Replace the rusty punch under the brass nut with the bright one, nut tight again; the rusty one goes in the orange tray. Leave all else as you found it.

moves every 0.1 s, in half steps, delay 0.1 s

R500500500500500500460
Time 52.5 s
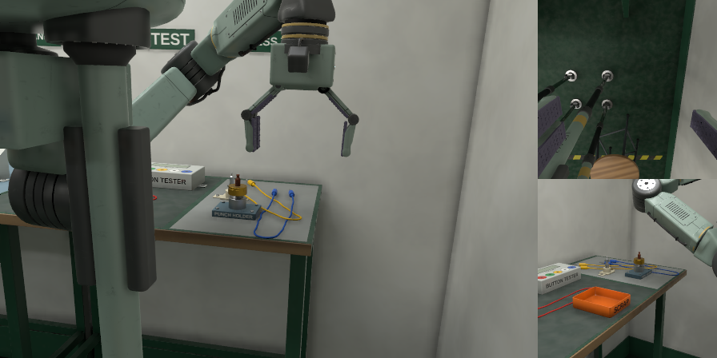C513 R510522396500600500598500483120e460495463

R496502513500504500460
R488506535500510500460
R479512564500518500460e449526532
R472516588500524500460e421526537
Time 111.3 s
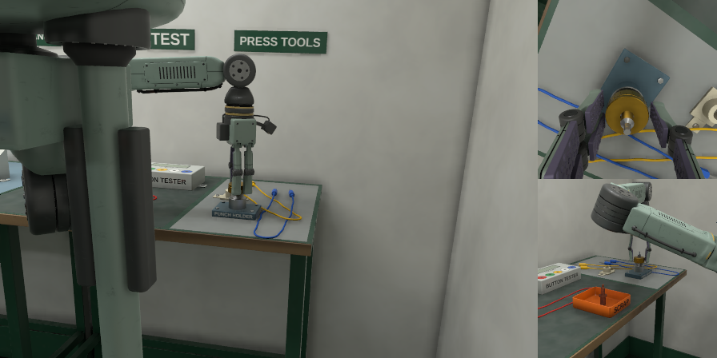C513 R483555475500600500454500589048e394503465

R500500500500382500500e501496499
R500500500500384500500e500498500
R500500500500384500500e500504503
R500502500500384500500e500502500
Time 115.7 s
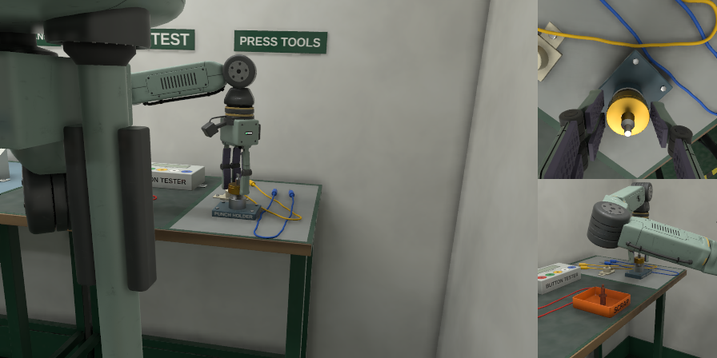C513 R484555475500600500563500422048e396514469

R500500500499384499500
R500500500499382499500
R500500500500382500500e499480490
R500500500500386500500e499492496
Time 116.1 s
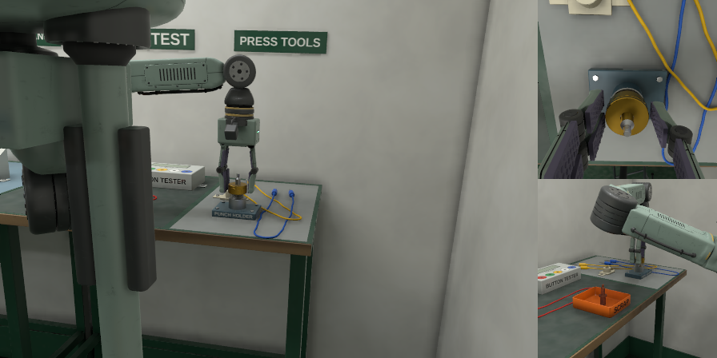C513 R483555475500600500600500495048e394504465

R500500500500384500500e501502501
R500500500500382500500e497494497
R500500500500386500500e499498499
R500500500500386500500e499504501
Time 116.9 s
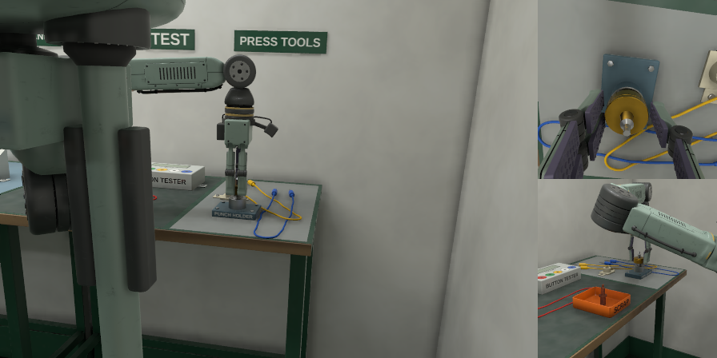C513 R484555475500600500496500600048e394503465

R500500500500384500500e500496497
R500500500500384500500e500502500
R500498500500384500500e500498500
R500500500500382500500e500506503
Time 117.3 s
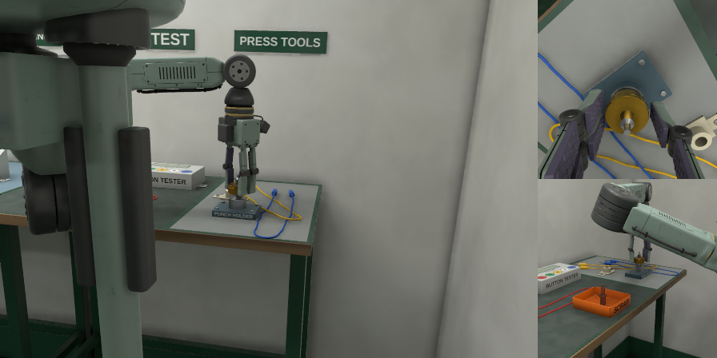C513 R484555475500600500417500556048e394503465

R500500500500382500500e500494497
R500500500500384500500e500500500
R500500500500384500500e500504503
R500502500500386500500e501502501
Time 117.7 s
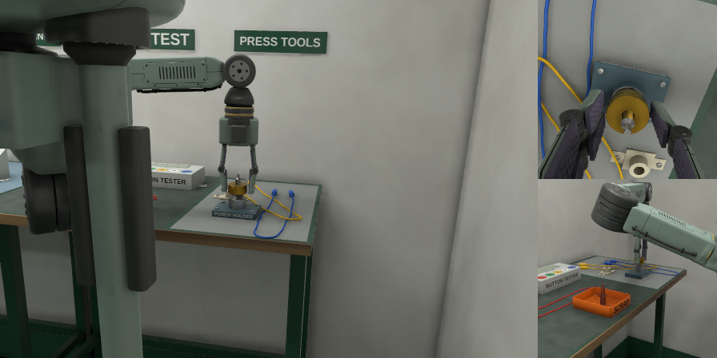C513 R484555475500600500401500486048e394503465

R500500500500392500500e500494497
R500500500500428500500
R500500500500470500500e500500500
hold
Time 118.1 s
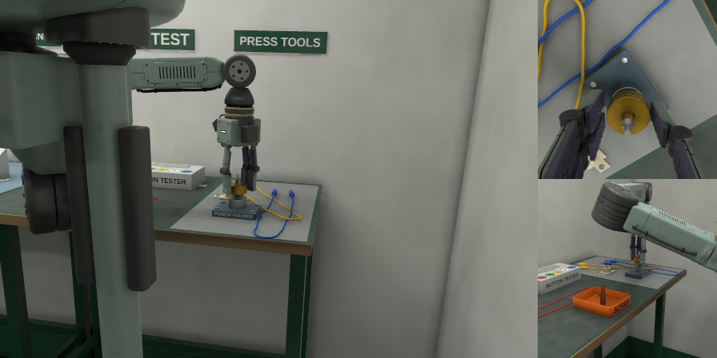C513 R484555475500600500427500431048e394502464

hold
R500500500500512500482
R500500500500530500500
R500500500500564500500
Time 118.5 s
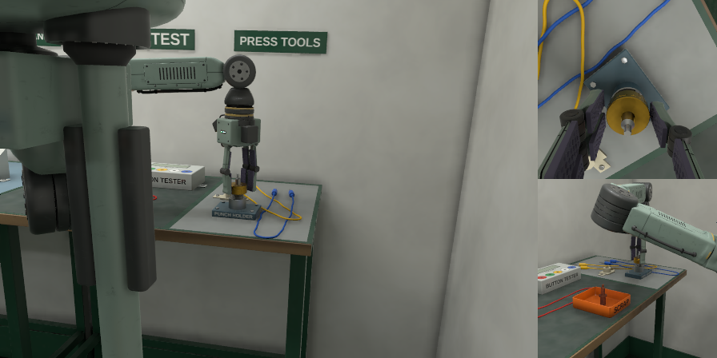C513 R484555475500600500424500435045e394503465

R500500500500594500500
R501500501500610500500e507548521
R501500501500614500500e504530513
R501500501500614500500e503512506
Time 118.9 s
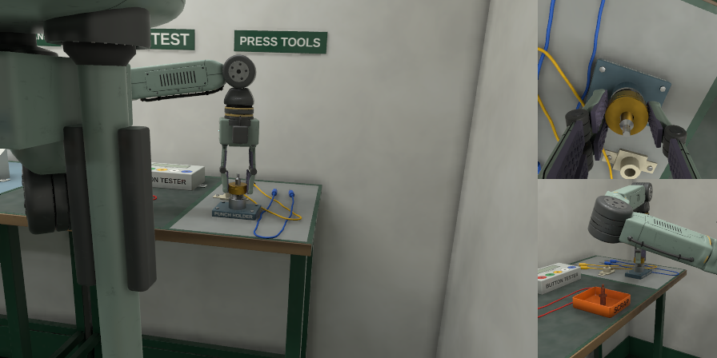C513 R483555475500600500400500495040e395510468

R501500501500616500500e501510504
R501500501500614500500e501502501
R501500501500614500500e501502501
R501500501500614500500e499496499
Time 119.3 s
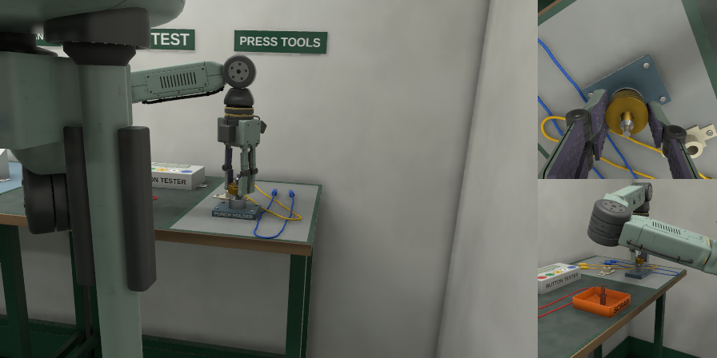C513 R483555475500600500429500570040e395512469

R501500501500616500500e500500500
R500500500500614500500e497494497
R500500500500616500500e500500500
R500500500500614500500e499496499
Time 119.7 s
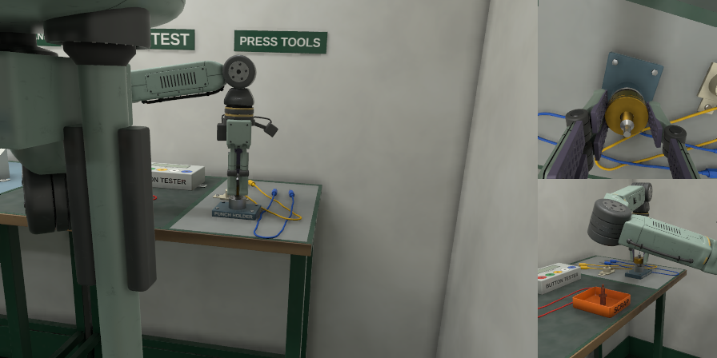C513 R483555475500600500503500600040e395512469

R500500500500614500500
R500500500500614500500e500500500
R500500500500616500500e500502500
R500500500500614500500e499490496
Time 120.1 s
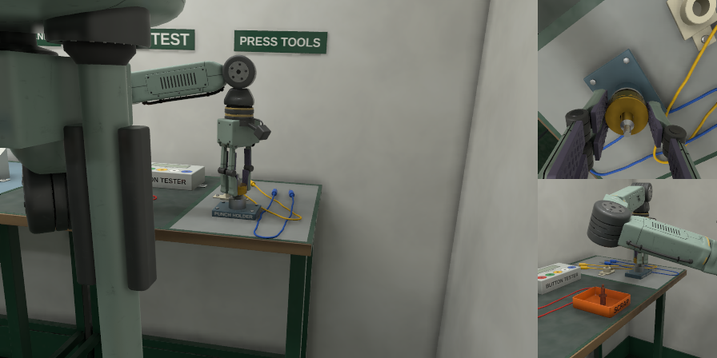C513 R484555475500600500581500559040e395512469

R500500500500616500500e501502501
R500500500500616500500e500492497
R500500500500616500500e501504501
R500500500500614500500e500494497
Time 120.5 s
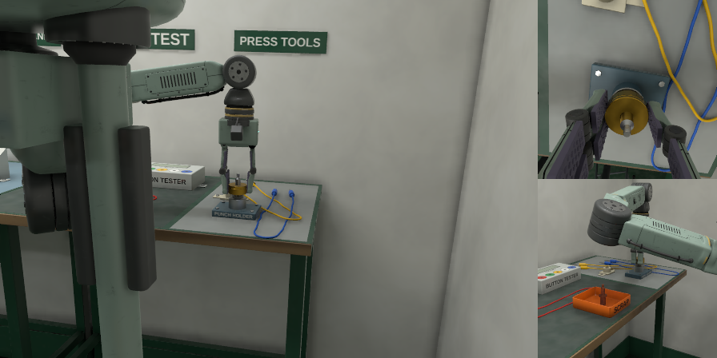C513 R484555475500600500598500479040e395512469

R500500500500614500500e501504501
R500500500500614500500
R499500501500608500500e501510504
R499500501500584500500e497492497
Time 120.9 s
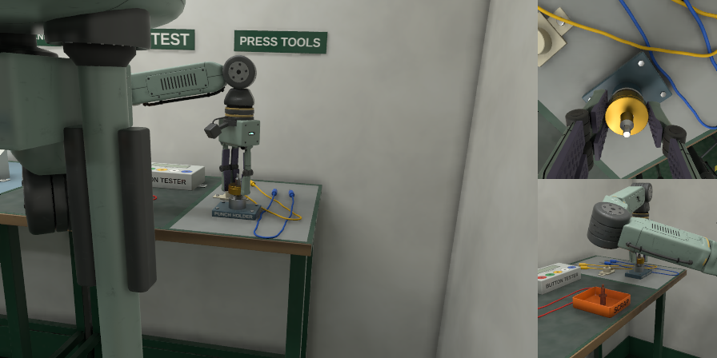C513 R484555475500600500553500415040e396514469

R499500501500550500510
R499500501500508500508
R500500500500468500500
R500500500500428500500
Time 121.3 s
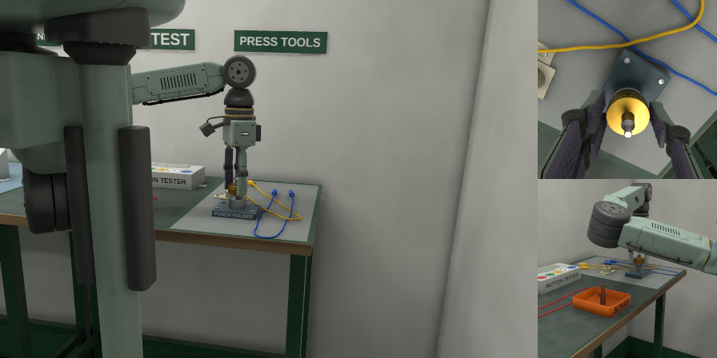C513 R483555475500600500539500408048e395513469

R500500500500400500500
R500498500500386500500
R501498499500384500500
R500500500500384500500e499478490
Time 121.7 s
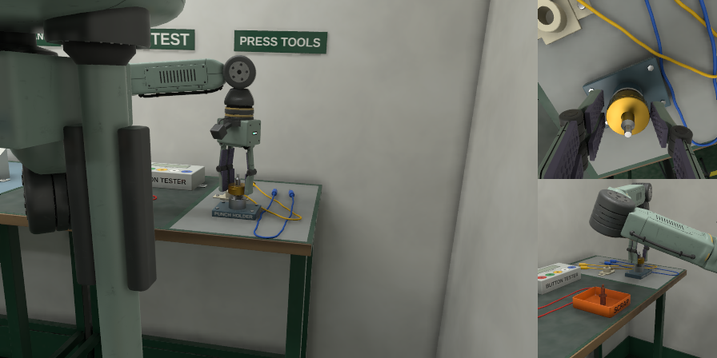C513 R483555475500600500590500456048e394506466

R500500500500384500500e497502500
R500500500500382500500e499504501
R500500500500384500500e500500500
R500500500500386500500e497496497
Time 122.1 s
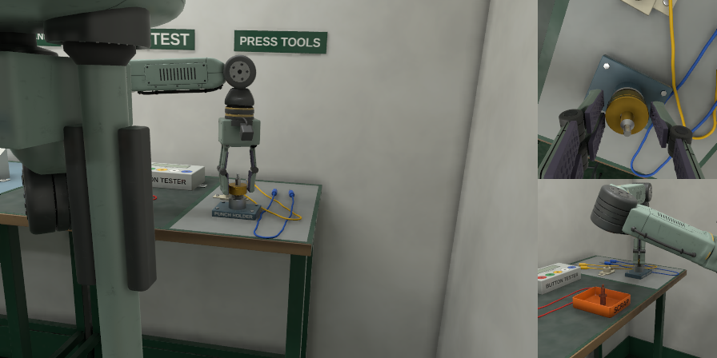C513 R484555475500600500589500546048e394504465

R500500500500386500500e500508503
R500500500500384500500e499498499
R501500501500384500500e501502501
R500500500500384500500e499492496
